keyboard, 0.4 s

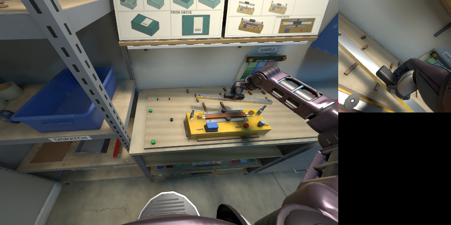R 342 397 464, 0 100 0, 8 0 100, 18, tips 13 24 104, 17 55 105, 3 55 105, -10 54 102, -24 53 91. Base. Camera 545, 0 75 66, 100 0 0

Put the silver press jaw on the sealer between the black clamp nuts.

> a30 r43 s50 q5 x15
